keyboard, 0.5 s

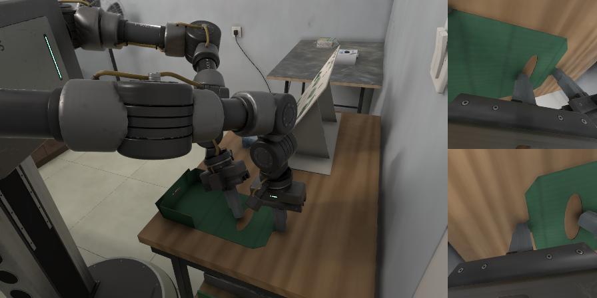R 98 523 476, 10 99 -5, -89 11 44, 0. L 1 519 522, 31 84 -44, 82 -47 -32, 0. Camera 536, -4 54 84, 100 7 0

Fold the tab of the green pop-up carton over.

R> a2 r6
